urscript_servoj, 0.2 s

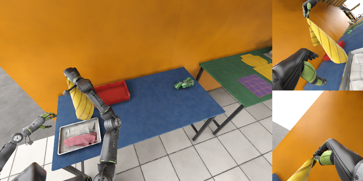R joints 93 22 -38 69 55 -53 9, 688 -104 1321, 68 37 -63, 56 29 78, 0, tips 15 42 125, 22 48 125, 7 48 126, -12 47 122, -28 49 109. L joints 59 51 -54 92 112 -28 -42, 600 142 987, 43 -52 -73, -44 58 -68, 83, tips 15 3 124, 21 -95 127, 4 -96 125, -12 -97 121, -27 -95 107. Torso joints 354. Base. Camera -91 -360 1909, 64 -19 -74, -30 -95 -2
servoj([1.6260, 0.3802, -0.6564, 1.2041, 0.9655, -0.9231, 0.1495]) # right
rq_move(255) # right
set_thumb([0.015, 0.042, 0.125]) # right
set_index([0.022, 0.048, 0.125]) # right
set_middle([0.007, 0.048, 0.126]) # right
set_ring([-0.012, 0.047, 0.122]) # right
set_little([-0.028, 0.049, 0.109]) # right
servoj([1.0228, 0.8934, -0.9409, 1.6141, 1.9609, -0.4830, -0.7403]) # left
rq_move(35) # left
set_thumb([0.015, 0.003, 0.124]) # left
set_index([0.021, -0.095, 0.127]) # left
set_middle([0.004, -0.096, 0.125]) # left
set_ring([-0.012, -0.097, 0.121]) # left
set_little([-0.027, -0.095, 0.107]) # left
set_torso([0.354])
set_base([0.000, 0.000, 0.0000])

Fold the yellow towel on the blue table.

servoj([1.6558, 0.3812, -0.6435, 1.1989, 0.9629, -0.9347, 0.1574]) # right
set_thumb([0.020, 0.077, 0.105]) # right
set_index([0.018, 0.029, 0.116]) # right
set_middle([0.005, 0.037, 0.120]) # right
servoj([0.9864, 0.9094, -0.9062, 1.6372, 1.9948, -0.4665, -0.7656]) # left
set_index([0.021, -0.099, 0.125]) # left
set_middle([0.004, -0.095, 0.126]) # left
set_ring([-0.013, -0.097, 0.121]) # left
set_little([-0.028, -0.096, 0.106]) # left
